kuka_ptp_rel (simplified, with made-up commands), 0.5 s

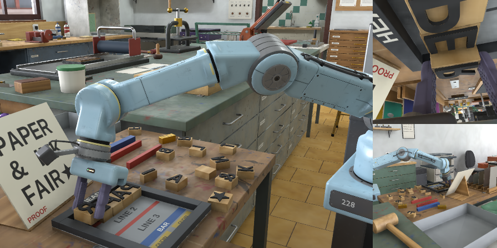R joints 27 65 -24 47 27 70 95, 707 -391 43, 41 7 -91, -18 98 0, 41. Torso joints 489. Base. Camera 1044 132 388, -74 -60 -30, -63 78 0

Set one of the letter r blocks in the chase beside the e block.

PTP_REL {A1 0.14, A2 0.88, A3 0.49, A4 0.48, A5 0.91, A6 -1.58, A7 -0.33}
GRIP(50.9)
